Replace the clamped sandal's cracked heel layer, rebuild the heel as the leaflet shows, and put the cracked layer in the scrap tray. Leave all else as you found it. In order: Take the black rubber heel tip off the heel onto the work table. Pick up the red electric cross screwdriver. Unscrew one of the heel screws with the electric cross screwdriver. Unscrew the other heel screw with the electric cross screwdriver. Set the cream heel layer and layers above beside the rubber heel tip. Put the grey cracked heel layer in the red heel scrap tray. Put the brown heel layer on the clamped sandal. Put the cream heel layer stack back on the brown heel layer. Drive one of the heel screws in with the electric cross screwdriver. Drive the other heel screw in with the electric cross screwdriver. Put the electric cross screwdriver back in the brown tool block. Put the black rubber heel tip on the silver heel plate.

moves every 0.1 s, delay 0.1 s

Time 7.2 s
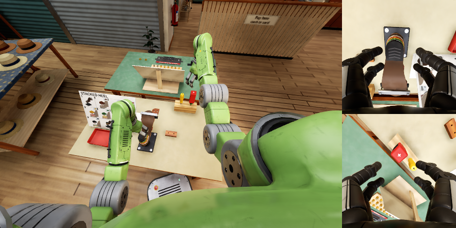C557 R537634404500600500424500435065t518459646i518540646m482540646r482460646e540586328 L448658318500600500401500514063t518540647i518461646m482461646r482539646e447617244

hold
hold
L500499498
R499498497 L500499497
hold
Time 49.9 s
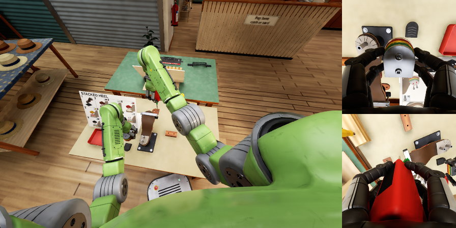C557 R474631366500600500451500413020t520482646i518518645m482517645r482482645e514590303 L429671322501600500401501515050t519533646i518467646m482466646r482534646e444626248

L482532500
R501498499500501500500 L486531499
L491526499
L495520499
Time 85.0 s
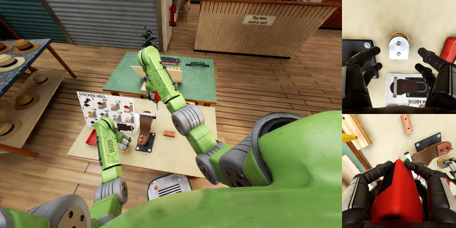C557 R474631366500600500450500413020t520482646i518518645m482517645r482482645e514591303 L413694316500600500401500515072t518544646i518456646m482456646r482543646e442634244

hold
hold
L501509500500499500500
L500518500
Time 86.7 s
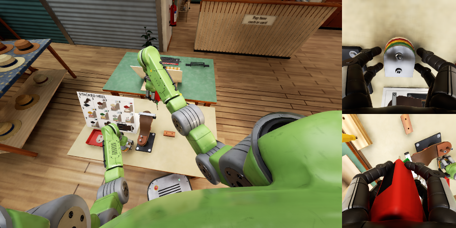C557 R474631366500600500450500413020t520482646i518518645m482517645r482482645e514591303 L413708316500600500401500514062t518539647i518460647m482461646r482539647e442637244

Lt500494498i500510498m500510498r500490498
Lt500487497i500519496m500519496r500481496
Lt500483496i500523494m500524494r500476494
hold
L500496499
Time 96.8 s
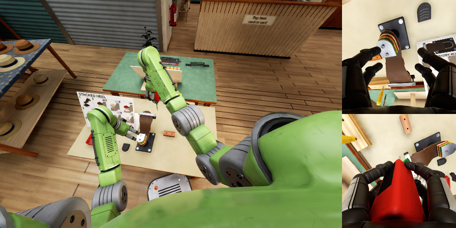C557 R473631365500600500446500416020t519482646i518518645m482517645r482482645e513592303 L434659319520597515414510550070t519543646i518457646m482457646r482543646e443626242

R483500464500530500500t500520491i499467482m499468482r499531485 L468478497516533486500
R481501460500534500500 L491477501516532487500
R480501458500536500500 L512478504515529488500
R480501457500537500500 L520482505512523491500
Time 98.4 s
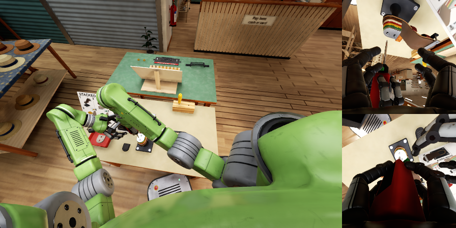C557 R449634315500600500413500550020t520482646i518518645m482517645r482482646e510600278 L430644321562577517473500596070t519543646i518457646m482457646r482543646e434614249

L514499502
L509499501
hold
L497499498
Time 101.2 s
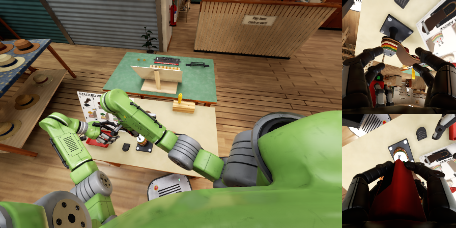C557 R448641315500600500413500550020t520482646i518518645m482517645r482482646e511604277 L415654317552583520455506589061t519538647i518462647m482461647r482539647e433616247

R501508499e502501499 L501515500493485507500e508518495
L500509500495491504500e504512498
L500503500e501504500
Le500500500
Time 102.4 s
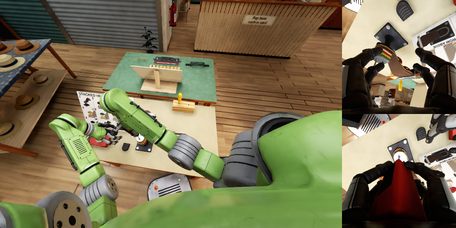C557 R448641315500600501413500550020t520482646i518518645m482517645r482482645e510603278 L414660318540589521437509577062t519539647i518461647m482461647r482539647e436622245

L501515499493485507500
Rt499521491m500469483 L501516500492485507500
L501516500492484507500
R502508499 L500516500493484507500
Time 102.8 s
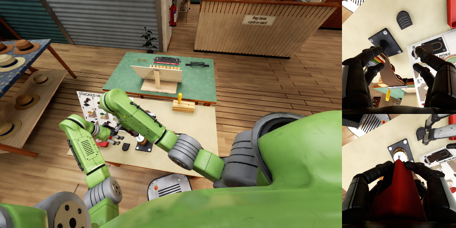C557 R448641316500600501413500550020t520482646i518518645m482517645r482482645e510603278 L414666318527594518422510562062t519539647i518461647m482461647r482539647e438625244

L500516500493485507500
L501516500492485507500
L501515500492484507500
L500516500492484507500
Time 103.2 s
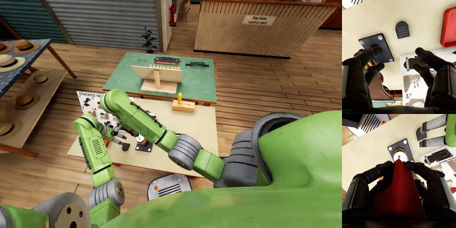C557 R448641315500600501413500550020t520482646i518518645m482517645r482482645e510603278 L414673317514598512409508541062t519539647i518461647m482461647r482539647e440628244

L500521500493485507500
R502507499 L500527501493486507500
L501536500495490504500
R502507499 L501542500498495502500
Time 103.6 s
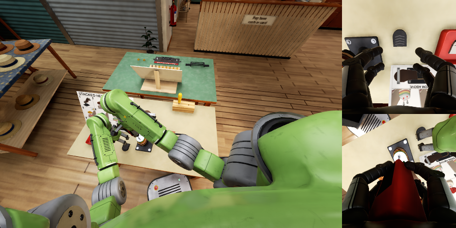C557 R448641315500600501413499549020t520482646i518518645m482517645r482482645e510603278 L413683317502600502402501518062t519539647i518461647m482461647r482539647e441631246

L500537499
R502507499 L500525499
L501512499
hold
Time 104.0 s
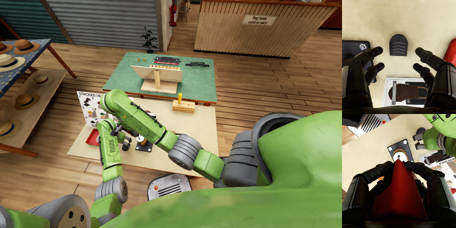C557 R448641315500600501412500548020t519482646i518518645m482517645r482482645e511603278 L413698317500600500401500513062t519539647i518461647m482461647r482539647e441635246

L501500500
hold
R503507499499501500500
R503504499500497500500
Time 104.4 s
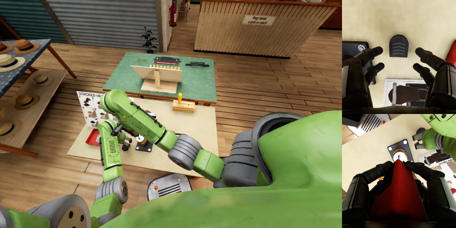C557 R448641315500600501412500548020t519482646i518518645m482517645r482482645e510603278 L413699317500600500401500514062t519539647i518461647m482461647r482539647e441635246

R503500499500493500500
R502492499500494500500
R502485499
R501479499
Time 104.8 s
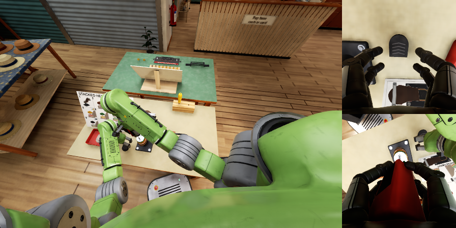C557 R448640315500600500409500541020t520482646i518518645m482517645r482482646e511602277 L413699317500600500401500514062t519539647i518461647m482461647r482539647e442635245

R502481499
R502488505500503500500
R503495512500506500500
R503498516500507500500
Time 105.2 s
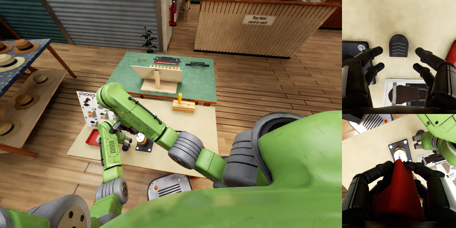C557 R448634316500600500409500542020t520482646i518518645m482517645r482482646e511597278 L413699317500600500401500514062t519539647i518461647m482461647r482539647e442635245

R503499515500506500500
R503499508
hold
R502498498
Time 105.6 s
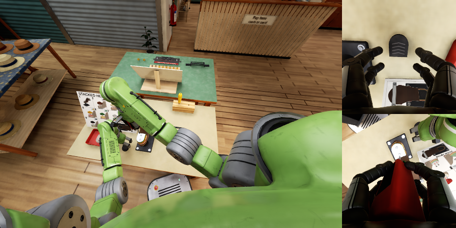C557 R449634322500600500413500549020t520482646i518518645m482517645r482482646e510597280 L413699317500600500401500514062t519539647i518461647m482461647r482539647e442635245

hold
hold
hold
hold
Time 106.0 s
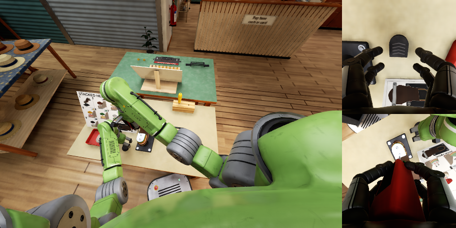C557 R449634322500600500413500549020t520482646i518518645m482517645r482482646e509597281 L413699317500600500401500514062t519539647i518461647m482461647r482539647e442635245

hold
R501503499
R502508499
R502510499
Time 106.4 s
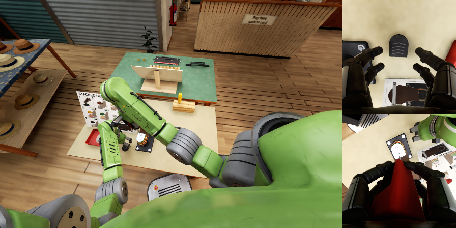C557 R449635322500600500413500549020t520482646i518518645m482517645r482482646e510599280 L413699317500600500401500514062t519539647i518461647m482461647r482539647e442635245

R502510499
R501508499
R501507499
R501506499m500469484
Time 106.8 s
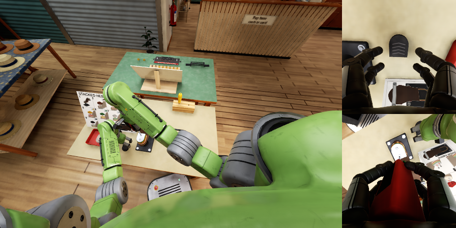C557 R449639322500600500413500549020t520482646i518518645m482517645r482482646e510602280 L413699317500600500401500514062t519539647i518461647m482461647r482539647e442635245

R502507499e501501500
R502509499e502501500
R502510499e502503500
Re501504500
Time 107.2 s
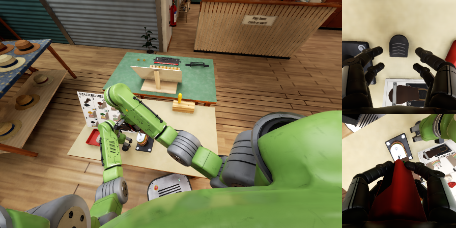C557 R449641322499600501413499549020t520482646i518518645m482517645r482482645e510602281 L413700317500600500401500514062t519539647i518461647m482461647r482539647e441635246

R502510500t499522489i500468484r500532483
hold
hold
hold
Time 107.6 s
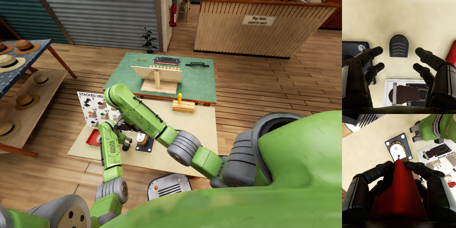C557 R449641323499600501413499549020t520482645i518518645m482517645r482482645e510602281 L413700317500600500401500514062t519539647i518461647m482461647r482539647e441635246

hold
hold
hold
hold
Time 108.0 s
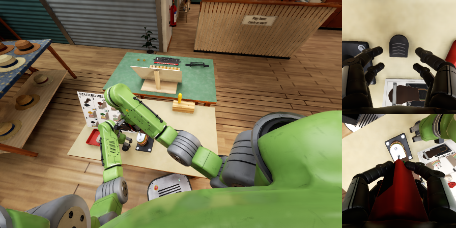C557 R449641323499600501413499549020t520482645i518518645m482517645r482482645e510602281 L413700317500600500401500514062t519539647i518461647m482461647r482539647e441635246

hold
hold
hold
hold
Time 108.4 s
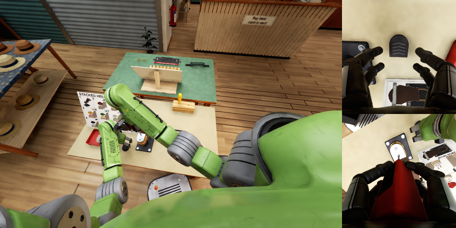C557 R449642323499600501413499549020t520482645i518518645m482517645r482482645e510603281 L413700317500600500401500514062t519539647i518461647m482461647r482539647e441635246

hold
hold
hold
R502508498
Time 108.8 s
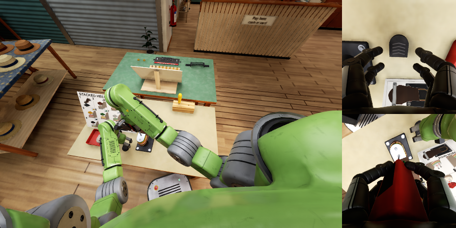C557 R449642323499600501413499549020t520482645i518518645m482517645r482482645e510603281 L413700317500600500401500514062t519539647i518461647m482461647r482539647e441635246

hold
hold
hold
hold
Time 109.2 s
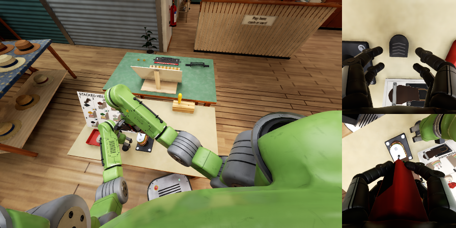C557 R449642322499600501413499549020t520482645i518518645m482517645r482482645e510603281 L413700317500600500401500514062t519539647i518461647m482461647r482539647e441635246

hold
R502507499
hold
hold
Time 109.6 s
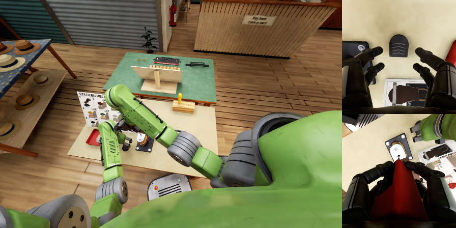C557 R449642322499600501413499549020t520482645i518518645m482517645r482482645e510603281 L413700317500600500401500514062t519539647i518461647m482461647r482539647e441635246

R502507499499501500500
hold
hold
R503508499
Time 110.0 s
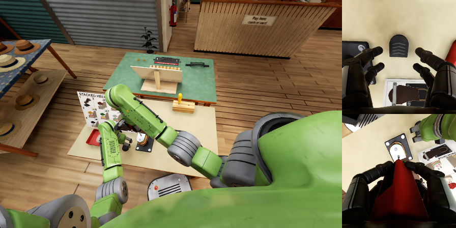C557 R449642323499600501413499549020t520482645i518518645m482517645r482482645e510603281 L413700317500600500401500514062t519539647i518461647m482461647r482539647e441635246

hold
hold
hold
R503505498499497499500 L501505500
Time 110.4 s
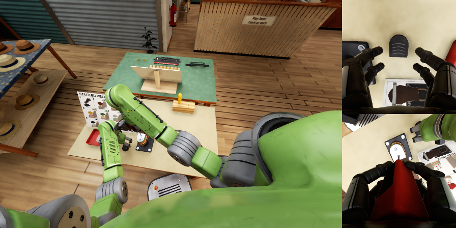C557 R449642323499600501412499548020t520482645i518518645m482517645r482483645e510603281 L413700317500600500401500514062t519539647i518461647m482461647r482539647e441635246

R503501498499492499500 L501512499
R503492499499494500500 L501518499500501500500
R502483499500498500500 L501520499
R501477499 L501518499
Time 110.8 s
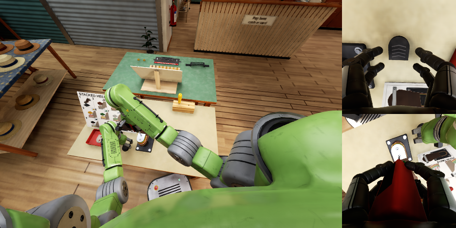C557 R449641322500600500409500541020t520482645i518518645m482517645r482482645e510602280 L413705317500600500401500514062t519539647i518461647m482461647r482539647e442636245

R503478499500500500500 L501512499501501501500
R509487504500498500500 L501505499
R516495513500495500500 L502502498500500500500t500497500i500503500m500503500r500497500
R526501523500492500500e510502508 Lt500491500i500509500m500509500r500492500
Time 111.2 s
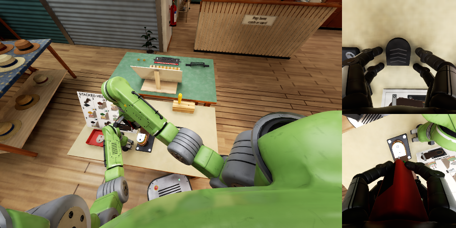C557 R451634323500600500408499539020t520482645i518518645m482517645r482482645e511596281 L413710317500600501401500515062t519539647i518461647m482461647r482539647e441637246

R534501530500489500500e513504509 Lt500488500i500512500m500512500r500488500
R538502533500488500500e513505511 Lt500495500i500512500m500511500r500488500e500501500
R539502534500487500500e513502511 Lt500495500i500505500m500505500r500495500
R539504534500487499500e512500511 Lt500498500i500501500m500501500
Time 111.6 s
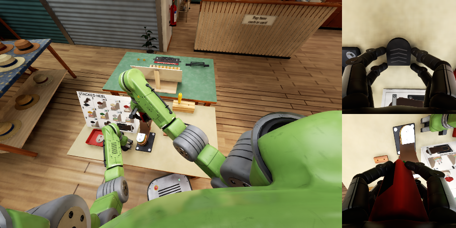C557 R463634335499600500403499525020t520482645i518518645m482517645r482482645e516597284 L413710317500600500401500515046t519530647i518468647m482469647r482531647e441637246

R539505534501487499500e511502512 Lt500493498i500507498m500507498r500493498
R538507534501487499500e510504514 L500496498t500489497i500514497m500514497r500486497
R538507535500487500500e510503516 L501490498t500486496i500519495m500519495r500482495
R539506534500487500500 L500485500
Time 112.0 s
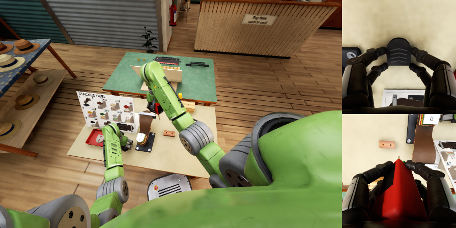C557 R480637350500600500400500505020t520482645i518518645m482517645r482482645e521598289 L413709317500600500401500515044t519529647i518469647m482470647r482530647e441637245

R540506533501487499500 L501486498
R539507533501487499500 L501491499m500516495r500485496
R538506533501487500500e510496521 Lm500510497r500502501
R538506534501487500500e511495522 L500499499r500508503
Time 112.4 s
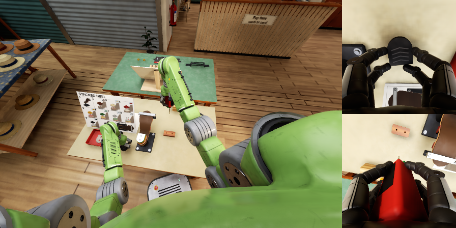C557 R497641365500600499401500486020t520482645i518518645m482517645r482482645e526598297 L413704317500600500401500515043t519531647i518472646m482476645r482515643e441636244

R539506534501487500500e511495524
R538507534501488500500e512494524
R538507534502488500500i500467483r500531485 Lt499484496i500514497r500502501
R538507533502487500500 Lm500508498r500499500
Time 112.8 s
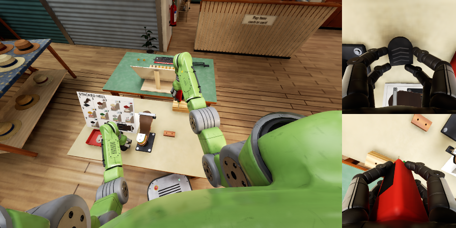C557 R513645381499600498406499467020t520482645i518518645m482517645r482482645e531596307 L413705316500600500401500515043t520532647i518472646m482476645r482521645e441636244

R538510532501487500500
R534515530501487499500
R530519527502488499500
R522517520502491500500
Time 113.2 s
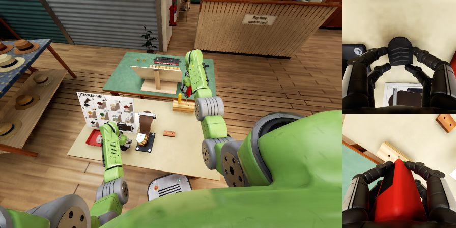C557 R529650395500600498414499449020t520482645i518518645m482517645r482482645e536593319 L413705316500600500401500515044t519531647i518472646m482476646r482520645e441636244

R514511513502494500500
R506504505 Li501515496r501501500
hold
R499498498
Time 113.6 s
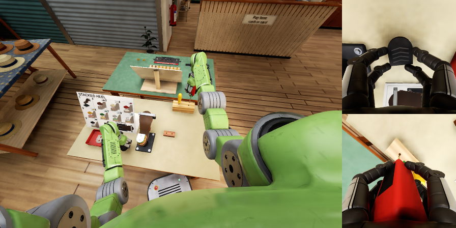C557 R536656402500600499419499441020t520482645i518518645m482517645r482482645e539593324 L413705316500600500401500515044t519531647i518472646m482476646r482520645e441636244

hold
hold
R499498499
hold
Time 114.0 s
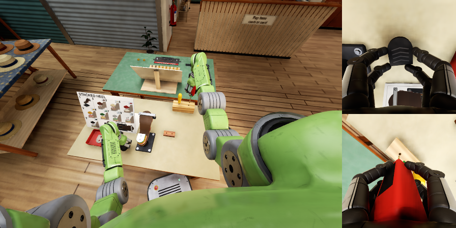C557 R536657402500600500419500441020t520482645i518518645m482517645r482482645e539593324 L413705316500600500401500515044t519531647i518472646m482476646r482520645e441636244

hold
R499497497
L498500498
Li501515496m501509498r501501501
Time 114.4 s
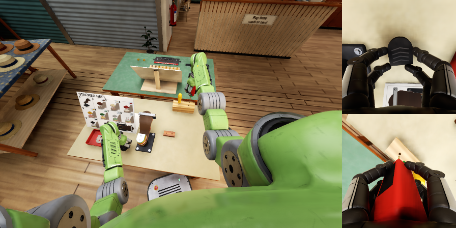C557 R536656402500600500419500441020t520482645i518518645m482517645r482482645e539594324 L413705316500600500401500515044t519531647i518472646m482476646r482520645e441636244

hold
R499498499 L500499499
hold
L500502499
